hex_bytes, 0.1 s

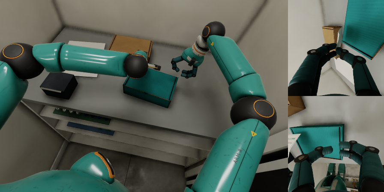R 206 515 482, -23 97 9, 91 24 -34, 13, tips 0 -16 129, 12 15 131, -12 15 130. L 17 469 497, 7 63 77, -22 77 -61, 0, tips 0 7 145, 12 -6 146, -12 -5 147. Base. Camera 667, 6 83 55, 100 -7 0

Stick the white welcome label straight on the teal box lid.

800800800800800800E478008008008008008008008008008D88278067FC80F7FFFFF800800800800800800800800800800800800
